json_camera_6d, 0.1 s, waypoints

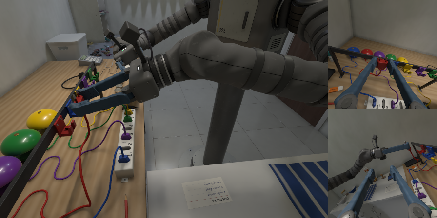R -88 -130 514, 33 50 -80, -84 54 0, 48. L -170 -16 356, -93 33 14, -12 -64 76, 33. Camera 1282, -1 -81 -58
{"right": {"position": [-0.088, -0.130, 0.514], "rotation": [-0.432, -0.674, -0.599, -0.841, 0.541, -0.002], "gripper": 0.048}, "left": {"position": [-0.170, -0.016, 0.356], "rotation": [-0.341, -0.693, -0.636, -0.115, -0.640, 0.760], "gripper": 0.033}}

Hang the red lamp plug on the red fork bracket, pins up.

{"right": {"position": [-0.088, -0.130, 0.514], "rotation": [-0.423, -0.681, -0.598, -0.847, 0.532, -0.008], "gripper": 0.048}, "left": {"position": [-0.174, -0.016, 0.354], "rotation": [-0.339, -0.728, -0.595, -0.115, -0.596, 0.795], "gripper": 0.000}}
